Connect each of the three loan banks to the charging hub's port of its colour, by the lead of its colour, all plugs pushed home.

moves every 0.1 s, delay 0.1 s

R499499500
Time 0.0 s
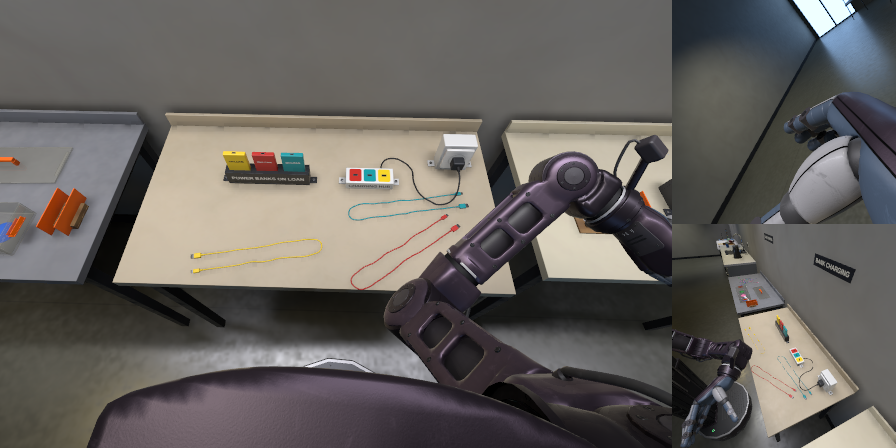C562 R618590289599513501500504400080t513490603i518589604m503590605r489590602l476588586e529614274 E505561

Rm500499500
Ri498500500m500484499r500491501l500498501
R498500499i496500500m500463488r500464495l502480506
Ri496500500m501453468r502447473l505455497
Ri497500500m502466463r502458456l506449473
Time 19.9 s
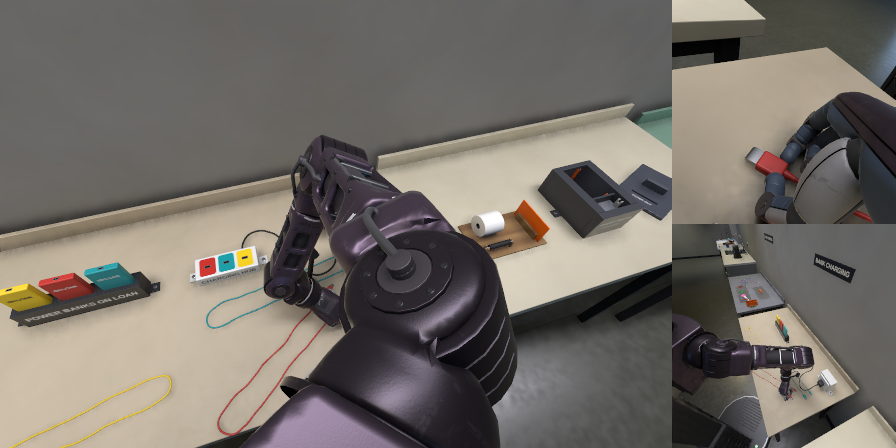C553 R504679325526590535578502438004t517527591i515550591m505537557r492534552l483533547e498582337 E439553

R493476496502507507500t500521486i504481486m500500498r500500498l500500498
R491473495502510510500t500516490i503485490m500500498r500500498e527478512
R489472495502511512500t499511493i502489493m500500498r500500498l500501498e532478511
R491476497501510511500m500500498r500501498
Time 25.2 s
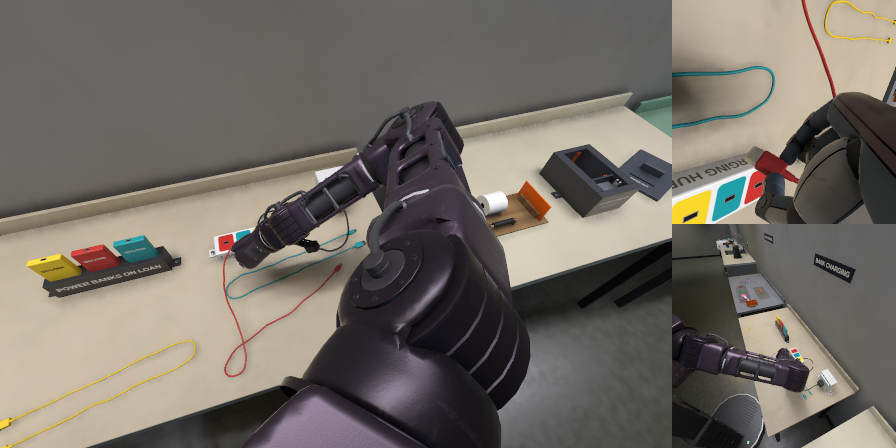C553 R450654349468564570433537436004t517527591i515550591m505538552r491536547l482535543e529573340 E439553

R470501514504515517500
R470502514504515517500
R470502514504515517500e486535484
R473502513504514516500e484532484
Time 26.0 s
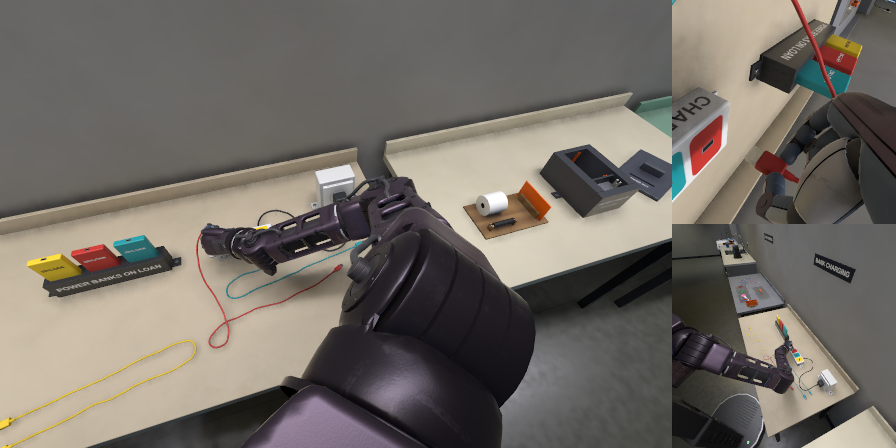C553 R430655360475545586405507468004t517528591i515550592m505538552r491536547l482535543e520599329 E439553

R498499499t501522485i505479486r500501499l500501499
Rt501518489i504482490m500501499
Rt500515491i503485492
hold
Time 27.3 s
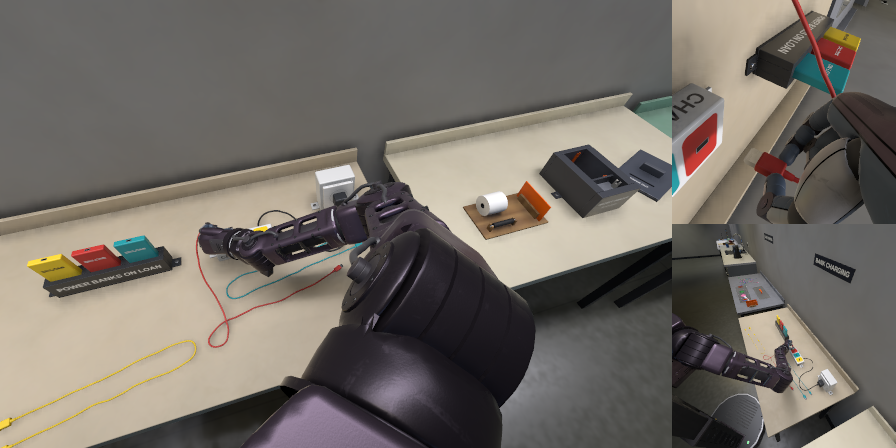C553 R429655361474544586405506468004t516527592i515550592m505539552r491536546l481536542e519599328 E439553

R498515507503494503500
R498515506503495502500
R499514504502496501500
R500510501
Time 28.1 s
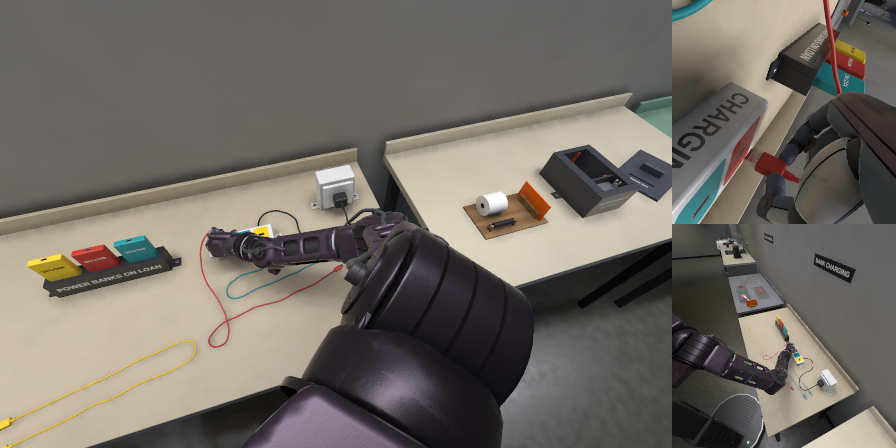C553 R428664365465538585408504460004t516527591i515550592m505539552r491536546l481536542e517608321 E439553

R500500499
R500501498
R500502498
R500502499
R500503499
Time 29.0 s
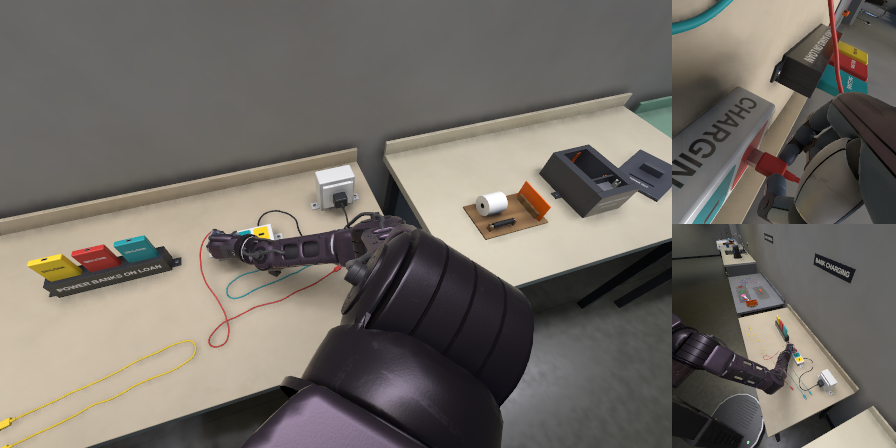C553 R428665365465538586408504460004t516527591i515550592m505539552r491536546l481536542e517609320 E439553

Rt502522486i504480486
Rt503524484i505478483
Rt503526482i506476481
Rt504528479i507474478
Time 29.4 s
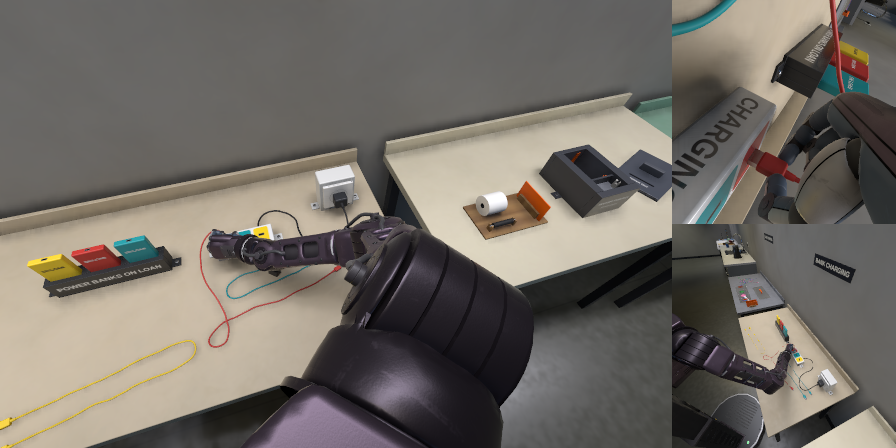C553 R428665365465538586408504460004t515527591i515550592m505538552r491536546l481536543e516609320 E439553

hold
R499502499
R500503499
R500504500
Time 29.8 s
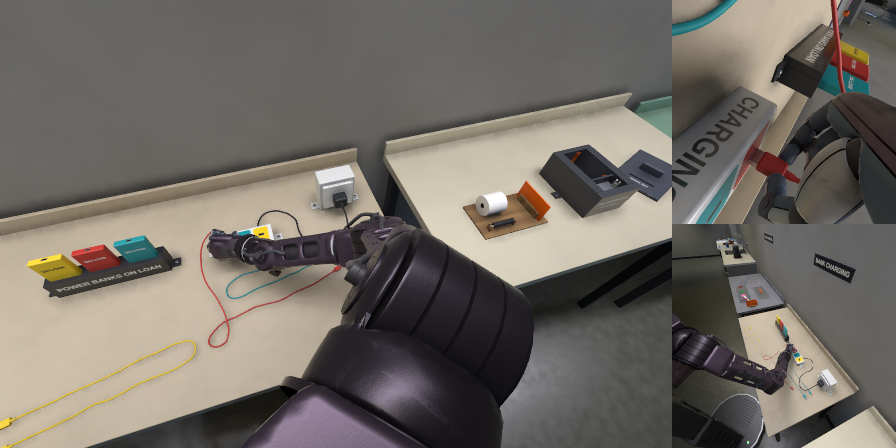C553 R428666365465538586408504460003t515528591i515550592m505538552r491536546l481536543e516609320 E439553

R500505500
R500506501
R501507500
R501507499
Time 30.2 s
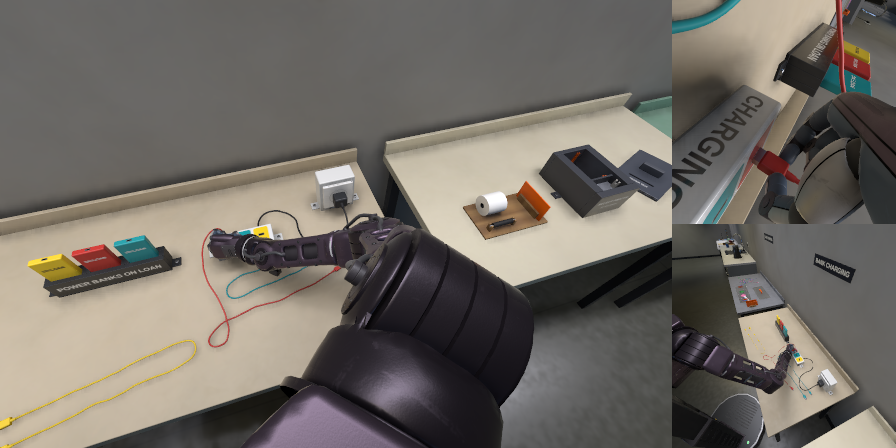C553 R428666366465537586408504460003t515528591i515550592m505538552r491536546l481536543e515609320 E439553

R501508499
R501509498
R502510498
R501508498
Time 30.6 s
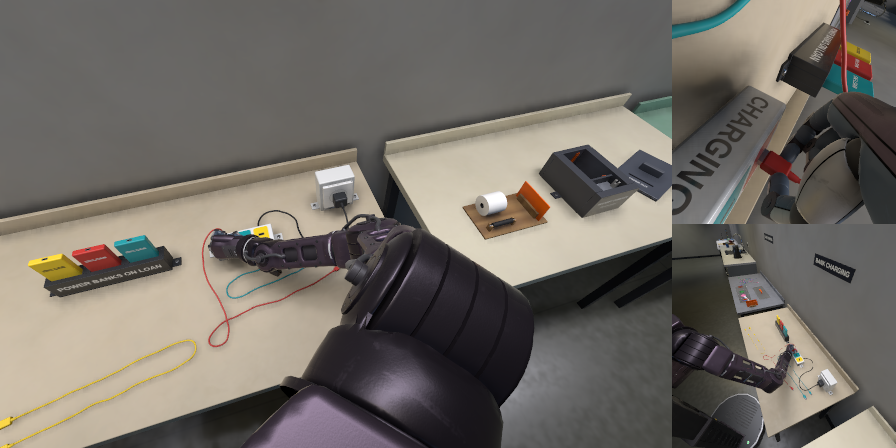C553 R428667366464537586408504460003t514529591i515551592m505538552r491536546l481536543e515609320 E439553

hold
hold
hold
R502507498
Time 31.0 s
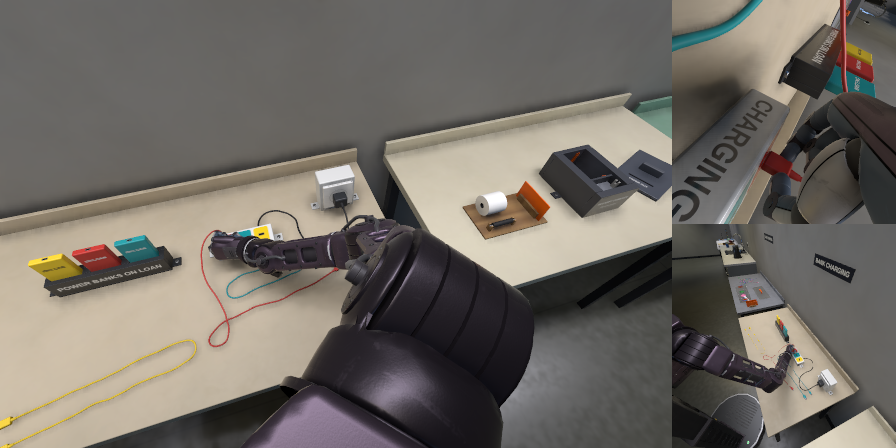C553 R428668366464537586408504460002t513530591i515552593m505538552r491536546l481536543e514610320 E439553

hold
R502508498t507525481
hold
Rt506525480
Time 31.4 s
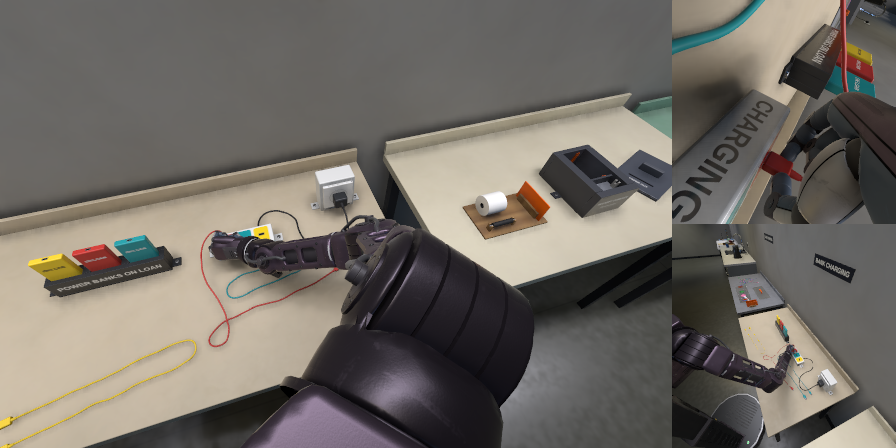C553 R428668366464537586408503460002t513530591i515552593m505538552r491536546l481536543e514610320 E439553

hold
hold
R501506498t503514492i503483491
R500503498500500499500t501500500i500499500
R500500498t501498500i500502500
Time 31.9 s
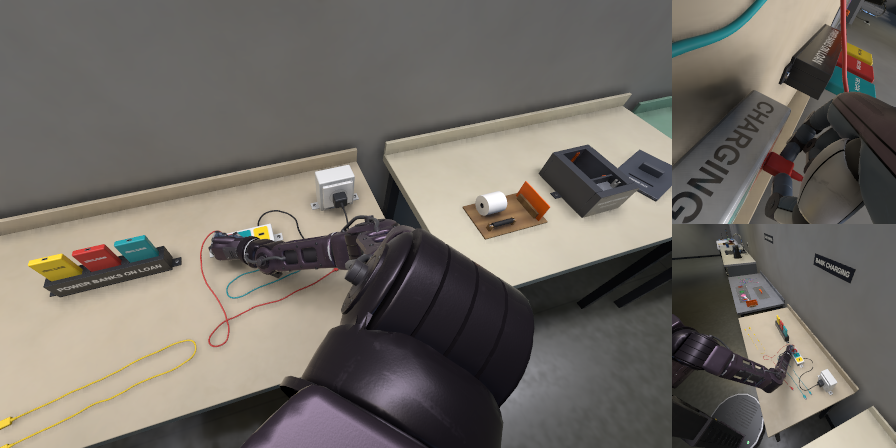C553 R428668366464537586408503460002t512530590i515552593m505538552r491536546l481536543e514610320 E439553

R500497498500500500500t501495500i499504499
R500495498t500490501i499508499m500499502r500500501l500499502
R500495496t501491501i499507498m500499506r500498505
R502493492501500500500t501495500i500502499m500498506r500499504l501498504
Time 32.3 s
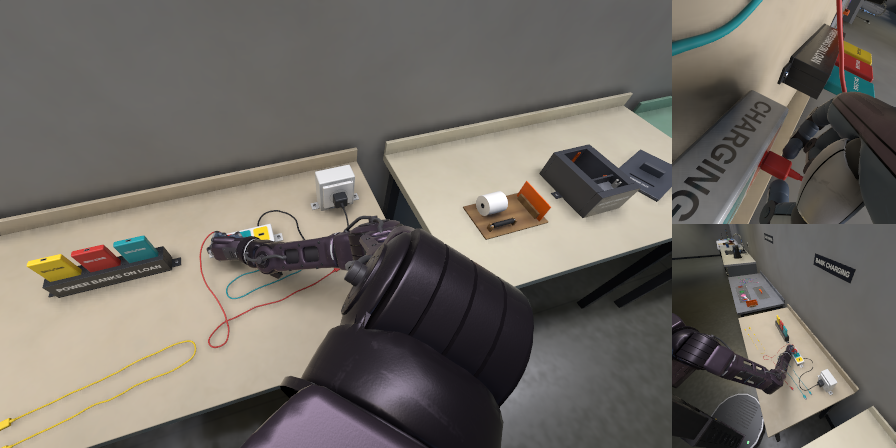C553 R429667365465538586408503461013t513522591i514559592m505537554r491536547l481535544e516610318 E439553

R504489488m500499506r500498505
R506483483m500500504r500500503l501498503
R508479478m500501503r500500503l501499503
R510477475r500500502
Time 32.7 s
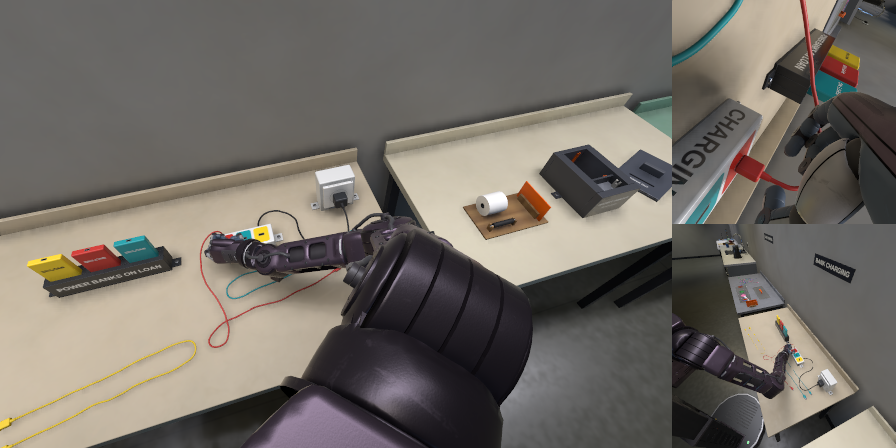C553 R430662360465537586408504461015t514520591i514559591m505536561r491534553l482533548e521609319 E439553

R510478474
R508483479r500500501
R505488486r500500501
hold
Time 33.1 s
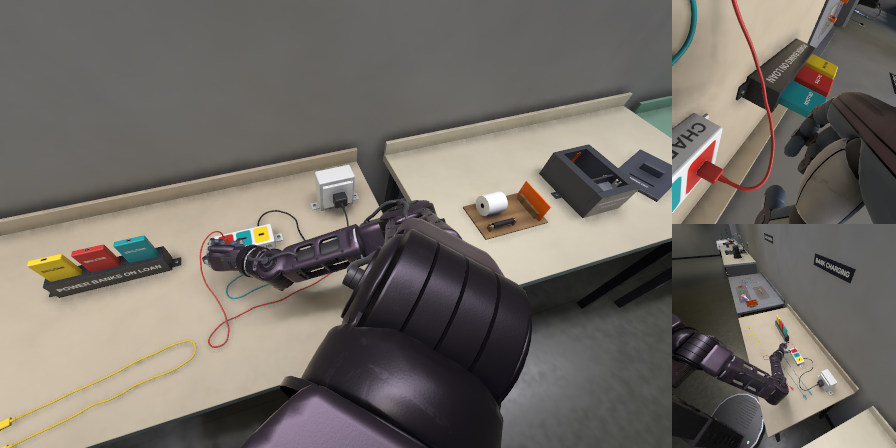C553 R434654350465537586408504461015t514520591i514559591m505536562r491534555l482533550e529603323 E439553

R500498498
hold
hold
Re502505496
R499500498e507514485
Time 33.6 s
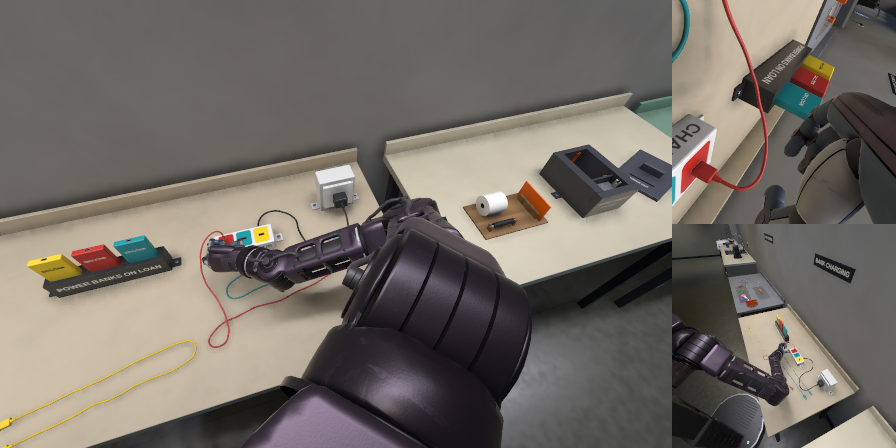C553 R435654350465537586408504461015t514520591i514559591m505536562r491534555l482533550e530603323 E439553

Re509521475
R500500499e508523471
Re506521471
Re503519472
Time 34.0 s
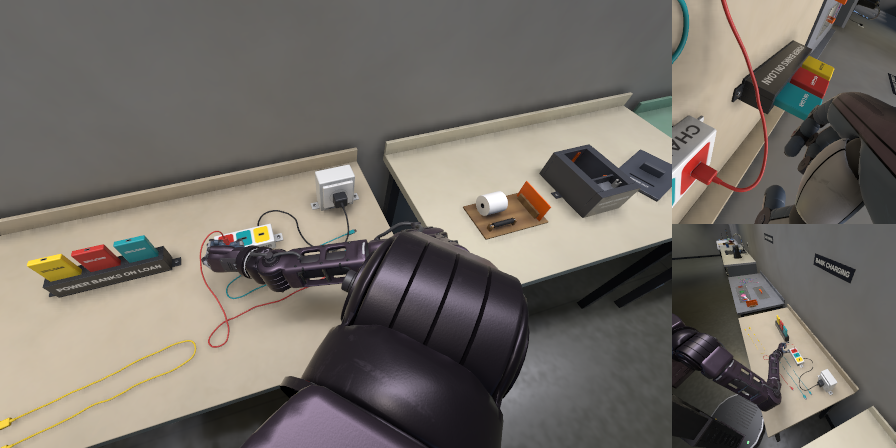C553 R434653350465537586408504460015t514520591i514559591m505537562r491534555l482533550e532609315 E439553

Re501517474
R500500499e499515476
Re498513479
Re497511480
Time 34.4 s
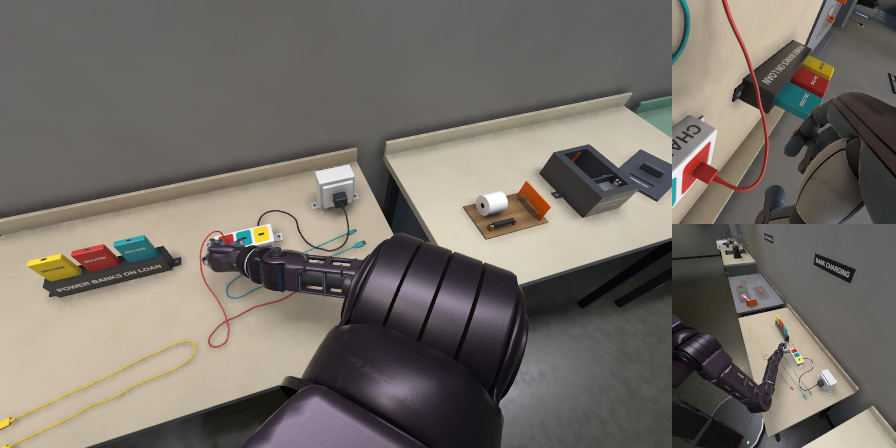C553 R435654350464537586408503461015t514520591i514559591m505536562r491534555l482533550e533617305 E439553

Re496510482
Re495509483
Re495509483
Re494508484
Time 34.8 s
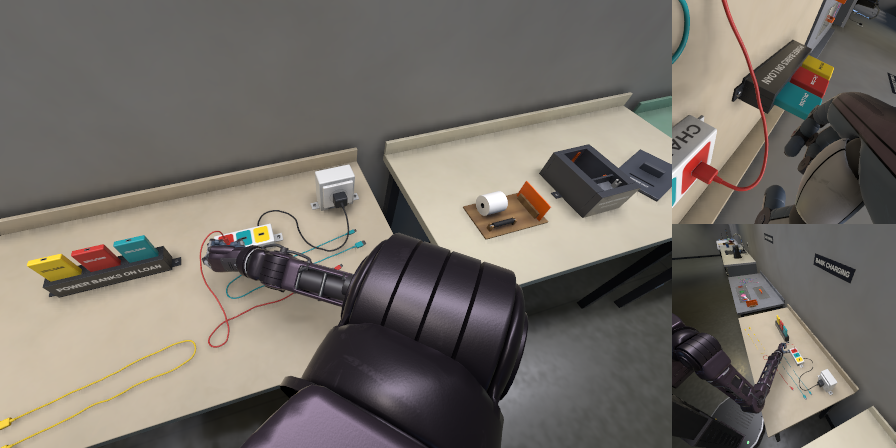C553 R435653350464537586408503461015t514520591i514559591m505536562r491534555l482533550e530622296 E439553

hold
hold
hold
hold
B502492500
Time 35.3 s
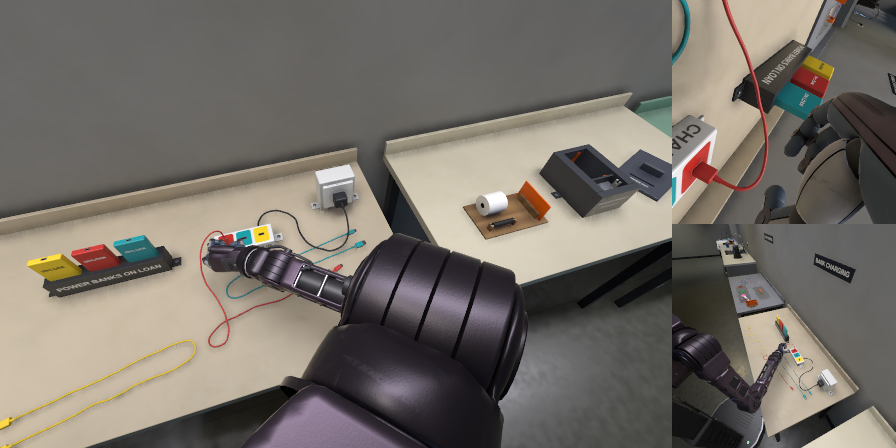C553 R435653350465537586408503461015t514520591i514559591m505536562r491534555l482533550e530623293 E439553

B504480500
B506468500
B507464500
R501501503 B506470500
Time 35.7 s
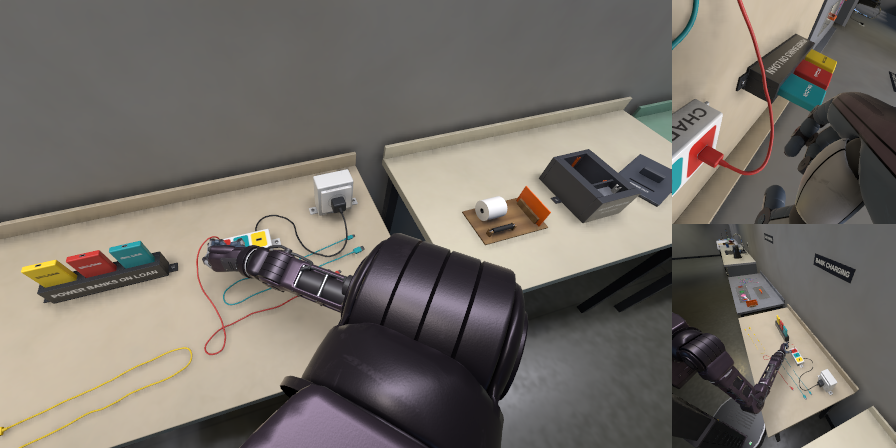C553 R435653350465537586408504461015t514520591i514559591m505536562r491534555l482533550e531623296 E439553

B504484500
hold
hold
hold
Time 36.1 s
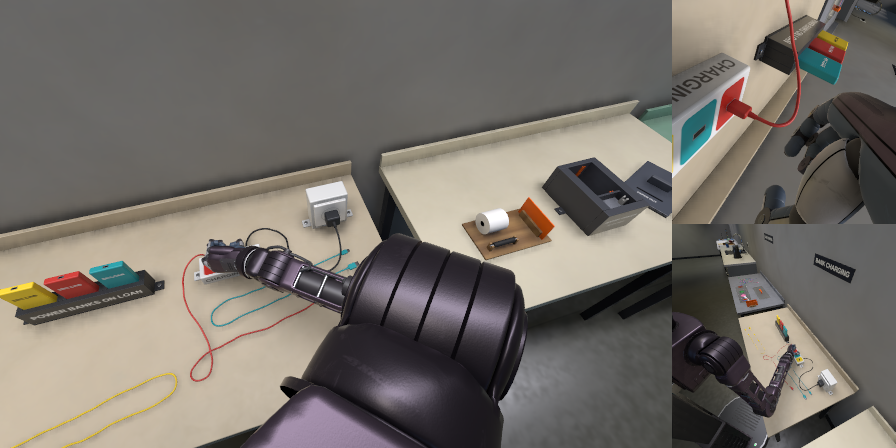C553 R434653349464537586408504460015t514520591i514559591m505536562r491534555l482533550e529623292 E439553

hold
hold
hold
hold
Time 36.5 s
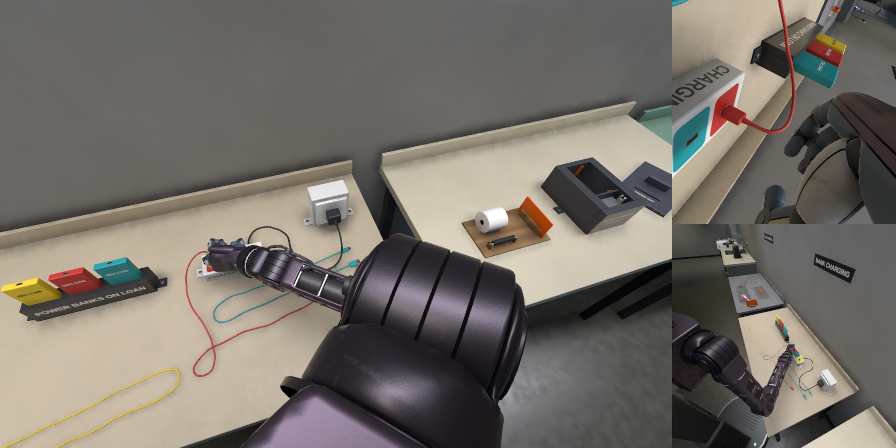C553 R435653350465537586408503461015t514520591i514559591m505536562r491534555l482533550e530623293 E439553

hold
hold
hold
R503500500499498497500
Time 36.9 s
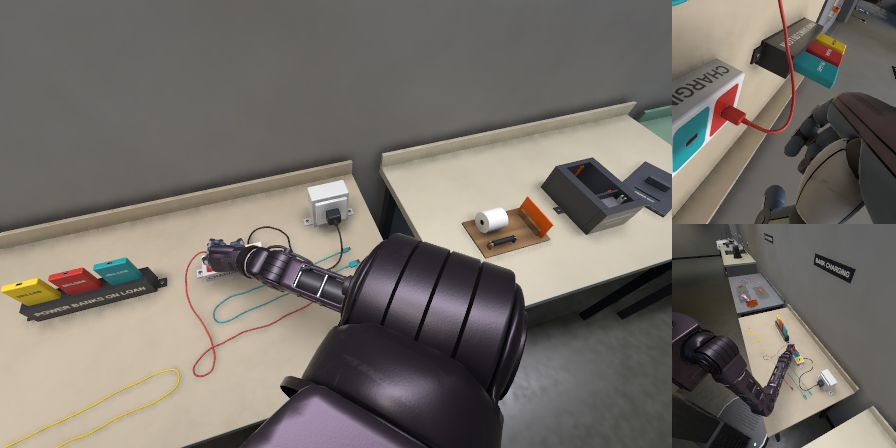C553 R435653350465537586408504461015t514520591i514559591m505536562r491534555l482533550e530623293 E439553

R508499500498495494500
R515498501496491488500
R521499501494488484500
R524499501493487481500
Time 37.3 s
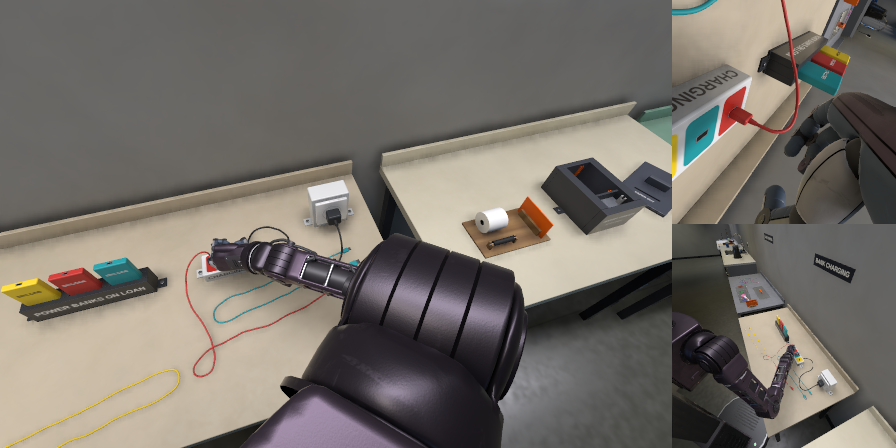C553 R439653350462545581413512452015t514520591i514559591m505536562r491534555l482533550e537614307 E439553

R525499501492486480500
R525498500492485479500
R526498501492485479500e500441546
R526499502492485478500e495449535
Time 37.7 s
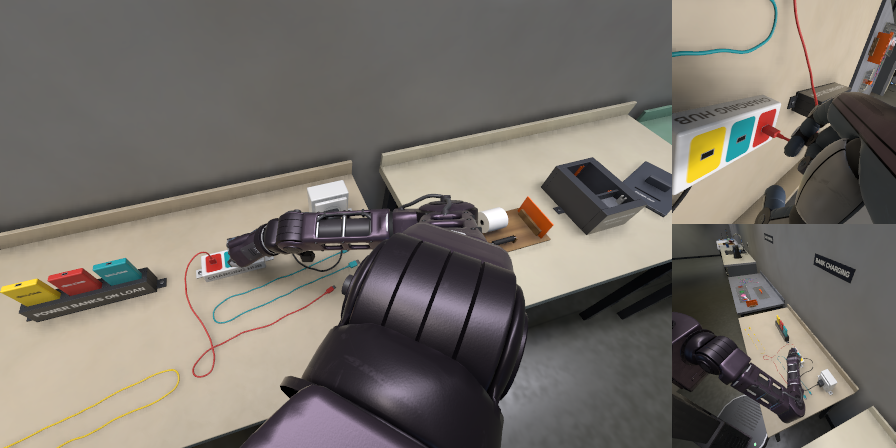C553 R448654350462561570428527437015t514520591i514559591m505537562r491534555l482533550e541597324 E439553

R526499502492485479500
R526498502492485479500
R525498501492485479500
R523499500492485479500
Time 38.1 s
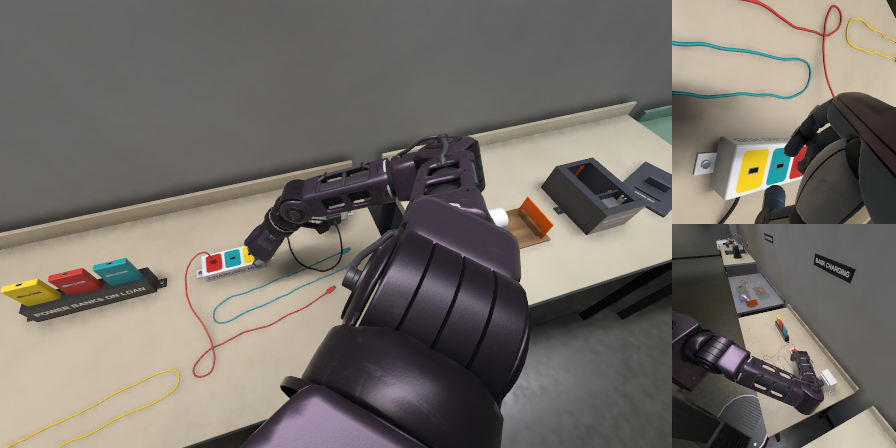C553 R461654350471580553456538419015t514520591i514559591m505537562r491534555l482533550e539579335 E439553

R523499501492485479500
R524499501492486479500
R524499501492486479500
R524502500492485479500
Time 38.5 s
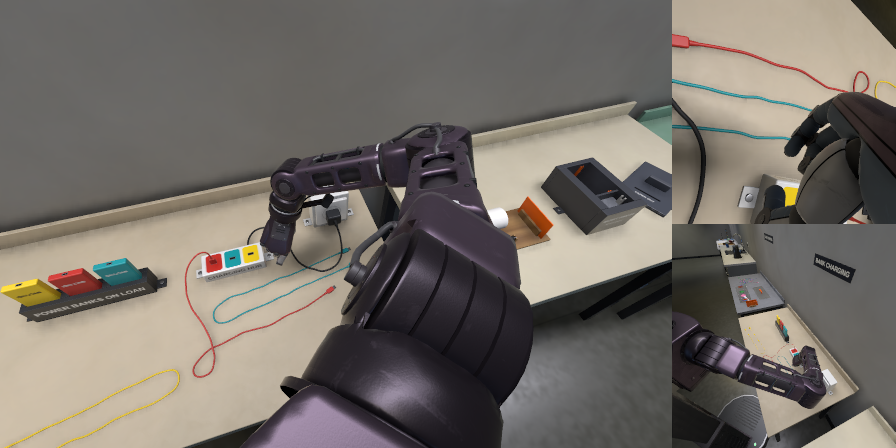C553 R472654350487591539486537408015t514520591i514559591m505537562r491534555l482533550e534579337 E439553

R524506500493485479500e482505503
R525511500493486480500e479500505
R526515500493487481500e476495507
R527517500493486481500e470491508
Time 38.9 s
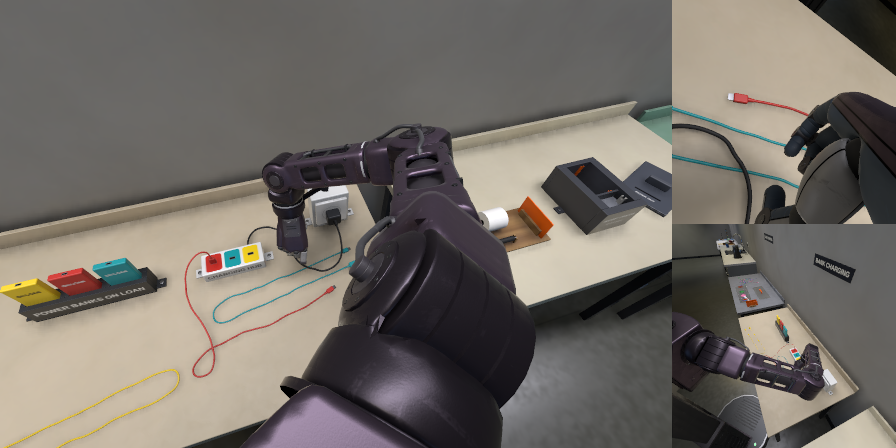C553 R483657350507596528514527405015t514520591i514559591m505537562r491534555l482533550e526579339 E439553

R528518500494486480500e465491507
R529519500494486480500e464496503
R529519500494487480500e462503499
R525515500495489484500e467505497
